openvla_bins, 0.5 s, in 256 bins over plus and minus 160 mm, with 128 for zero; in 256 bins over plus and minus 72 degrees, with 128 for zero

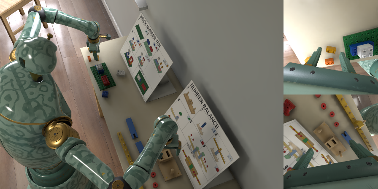R 95 247 1321, 2 59 81, -100 -6 7, 110. L -271 -242 1844, 2 59 81, -8 81 -58, 55. Base. Camera 1374, -2 -60 -80

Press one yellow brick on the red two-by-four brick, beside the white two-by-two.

128 128 128 128 128 128 255 127 133 135 127 126 126 127 128 128 128
